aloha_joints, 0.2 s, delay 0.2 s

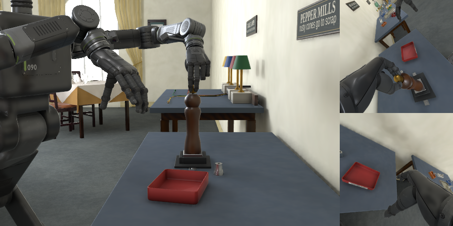R joints 76 39 -67 120 -131 97 -110, 463 -121 244, 0 0 -100, 100 0 0, 96, tips 15 -12 123, 21 106 124, 4 106 125, -13 107 122, -28 104 102. L joints 107 69 -101 101 113 -59 -31, 463 286 260, 0 1 -100, -53 85 1, 18, tips 14 -30 124, 24 -63 126, 6 -63 126, -10 -40 65, -21 -39 58. Torso joints 296. Base. Camera 975 -861 355, -46 88 -14, 89 46 -1
[1.860, 1.207, -1.761, 1.768, 1.979, -1.033, -0.547, 0.18, 0.014, -0.030, 0.124, 0.024, -0.063, 0.126, 0.006, -0.063, 0.126, -0.010, -0.040, 0.065, -0.021, -0.039, 0.058, 1.329, 0.682, -1.162, 2.099, -2.282, 1.692, -1.920, 1.00, 0.015, -0.012, 0.123, 0.021, 0.106, 0.124, 0.004, 0.106, 0.125, -0.013, 0.107, 0.122, -0.028, 0.104, 0.102, 0.296, 0.000, 0.000, 0.000]

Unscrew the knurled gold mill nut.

[1.995, 1.238, -1.884, 2.034, 1.369, -1.007, 0.581, 0.02, 0.018, -0.049, 0.118, 0.022, -0.053, 0.123, 0.005, -0.053, 0.122, -0.010, -0.040, 0.061, -0.021, -0.039, 0.055, 1.330, 0.681, -1.161, 2.097, -2.281, 1.692, -1.922, 1.00, 0.015, -0.012, 0.123, 0.021, 0.106, 0.124, 0.004, 0.106, 0.125, -0.013, 0.107, 0.122, -0.028, 0.104, 0.102, 0.296, 0.000, 0.000, 0.000]
